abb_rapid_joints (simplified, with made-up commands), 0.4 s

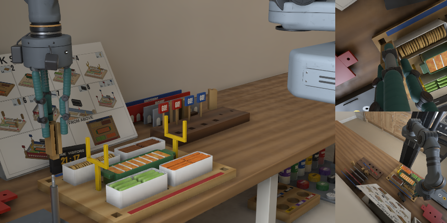R joints -23 -21 69 46 -22 77 7, 568 411 137, -1 0 -100, 27 -96 0, 30. Torso joints 910. Base. Camera -331 960 456, 68 -68 -27, -71 -71 0
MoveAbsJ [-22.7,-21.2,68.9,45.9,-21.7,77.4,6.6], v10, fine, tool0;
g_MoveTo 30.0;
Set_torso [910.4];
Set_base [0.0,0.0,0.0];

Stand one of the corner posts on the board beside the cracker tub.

MoveAbsJ [-25.5,-19.3,75.0,41.4,-20.8,74.8,8.6], v150, fine, tool0;
g_MoveTo 25.7;
